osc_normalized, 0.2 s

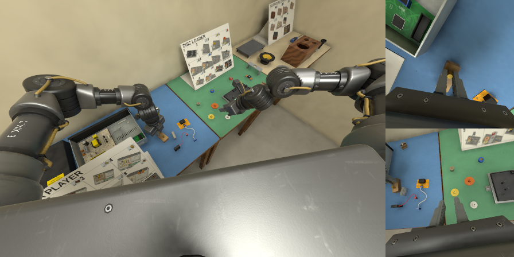R 489 -233 175, 47 33 -82, 58 -82 0, 22. L 476 127 35, 0 0 -100, 77 -63 0, 13. Base. Camera 114 -11 701, 47 -8 -88, -17 -99 0

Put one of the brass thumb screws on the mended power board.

[0.000, 0.000, 0.000, 0.000, 0.000, 0.000, 0.59, 0.000, 0.000, 0.000, 0.000, 0.000, 0.000, 0.99, 0.000, 0.000, 0.000]
